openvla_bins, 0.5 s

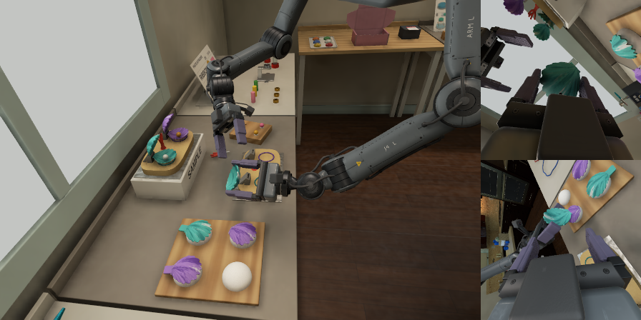R -26 -37 848, 16 92 -34, -57 37 73, 94. L -18 50 799, -96 -8 28, -18 92 -34, 77. Base. Camera 690, -8 -80 -60

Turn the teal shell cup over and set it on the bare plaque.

128 128 128 128 128 128 255 129 113 139 70 114 172 203 128 128 128
